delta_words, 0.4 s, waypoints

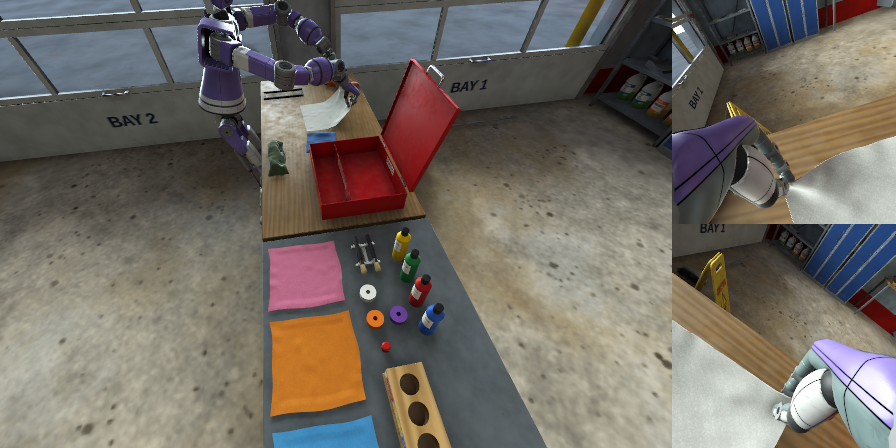R 63 765 1502, -14 99 -3, 97 14 18, 0, tips 16 42 123, 17 54 124, 7 45 63, -10 44 55. L 13 764 1773, -5 96 -28, -94 -14 -31, 0, tips 10 -46 121, 20 -50 123, 6 -45 63, -10 -43 56. Base. Camera 1734, -1 76 64, 100 2 0

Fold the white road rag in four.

R right 22 down 11 away 4 tipright 2t501515494i503485493m500500500r500499500 L right 22 down 11 away 4 tipright 2t508489496i500512494m500500500r500501501 B500500500
